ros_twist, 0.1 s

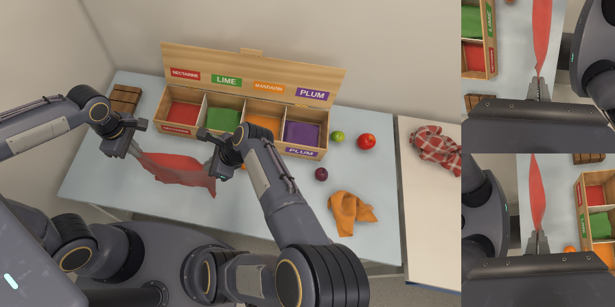R 326 -91 290, 1 50 -87, 100 -1 1, 3. L 329 117 292, 0 -17 -99, -100 0 0, 2. Base. Camera 40 -208 1003, 42 8 -90, 18 -98 0

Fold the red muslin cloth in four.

right_twist: {linear: {x: 0.044, y: 0.005, z: 0.005}, angular: {x: 0.00, y: 0.00, z: 0.00}}
right_gripper: {position: 0.005}
left_twist: {linear: {x: 0.031, y: 0.023, z: -0.005}, angular: {x: 0.00, y: 0.00, z: 0.00}}
left_gripper: {position: 0.000}
cmd_vel: {linear: {x: 0.000, y: 0.000}, angular: {z: 0.00}}
